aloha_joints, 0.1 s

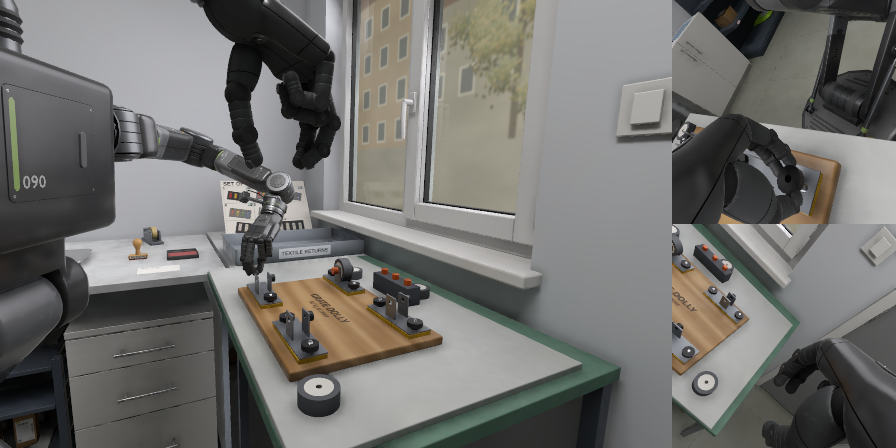R joints -23 132 43 121 112 -43 24, 415 -157 347, 0 0 -100, 82 58 0, 37, tips 15 21 124, 24 72 125, 6 73 125, -10 40 66, -22 39 59. L joints 98 88 -116 110 122 -71 -99, 275 363 83, 0 0 -100, 33 94 0, 21, tips 15 -28 124, 23 -65 126, 6 -63 125, -10 -43 56, -22 -42 51. Torso joints 275. Base. Camera 467 -503 335, 1 99 -15, 100 0 2
[1.703, 1.532, -2.028, 1.919, 2.123, -1.247, -1.735, 0.22, 0.015, -0.028, 0.124, 0.023, -0.065, 0.126, 0.006, -0.063, 0.125, -0.010, -0.043, 0.056, -0.022, -0.042, 0.051, -0.406, 2.312, 0.742, 2.110, 1.948, -0.751, 0.422, 0.38, 0.015, 0.021, 0.124, 0.024, 0.072, 0.125, 0.006, 0.073, 0.125, -0.010, 0.040, 0.066, -0.022, 0.039, 0.059, 0.275, 0.000, 0.000, 0.000]

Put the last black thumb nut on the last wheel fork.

[1.702, 1.525, -2.027, 1.915, 2.125, -1.245, -1.733, 0.07, 0.016, -0.043, 0.120, 0.023, -0.056, 0.123, 0.005, -0.057, 0.122, -0.010, -0.043, 0.056, -0.021, -0.042, 0.051, -0.406, 2.312, 0.742, 2.110, 1.948, -0.752, 0.422, 0.38, 0.014, 0.021, 0.124, 0.024, 0.072, 0.126, 0.006, 0.072, 0.125, -0.010, 0.040, 0.066, -0.021, 0.039, 0.059, 0.275, 0.000, 0.000, 0.000]
